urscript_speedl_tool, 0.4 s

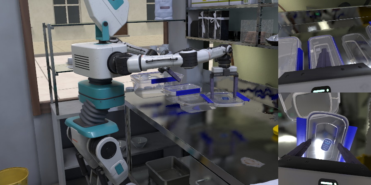R 458 467 1675, 1 100 0, 100 -1 9, 118. L 256 452 2059, 71 70 11, 27 -13 -96, 0. Camera 592, -1 25 97, 100 3 0

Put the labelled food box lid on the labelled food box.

speedl(in_tool([0.091, -0.049, -0.002, -0.01, 0.01, 0.66]), a=5) # right
rq_move(13) # right
speedl(in_tool([0.000, 0.000, 0.000, 0.00, 0.00, 0.00]), a=5) # left
rq_move(255) # left
